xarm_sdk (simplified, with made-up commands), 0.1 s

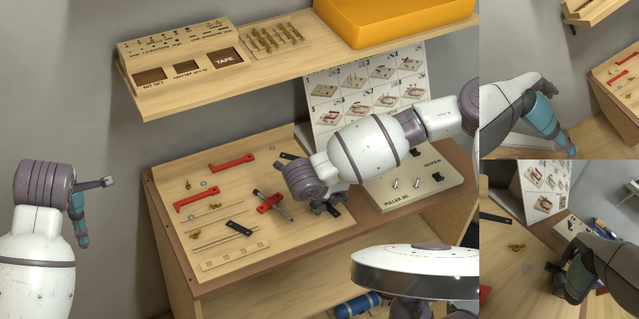R 644 -141 12, 0 -5 -100, 18 -98 5, 5, tips 24 38 133, 27 74 135, 9 54 86. L 644 495 317, 0 0 -100, -100 0 0, 119, tips 22 14 152, 30 -130 154, 6 -130 154. Base. Camera -136 444 1195, 64 -26 -72, -40 -92 -2
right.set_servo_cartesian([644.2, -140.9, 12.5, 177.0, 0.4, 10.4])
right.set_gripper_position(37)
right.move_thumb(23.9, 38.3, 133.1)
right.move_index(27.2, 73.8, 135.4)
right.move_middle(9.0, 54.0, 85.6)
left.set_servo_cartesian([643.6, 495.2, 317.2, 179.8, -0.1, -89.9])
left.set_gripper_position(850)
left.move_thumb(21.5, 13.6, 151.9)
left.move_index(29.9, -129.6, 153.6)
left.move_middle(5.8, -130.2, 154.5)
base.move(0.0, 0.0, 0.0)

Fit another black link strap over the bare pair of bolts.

right.set_servo_cartesian([644.2, -140.9, 24.5, 177.0, 0.5, 10.4])
right.set_gripper_position(0)
right.move_thumb(25.4, 50.3, 128.2)
right.move_index(28.7, 64.1, 130.3)
right.move_middle(9.0, 54.0, 81.6)
left.set_servo_cartesian([643.6, 495.2, 317.1, 179.9, -0.1, -89.9])
base.move(0.0, 0.1, 0.0)
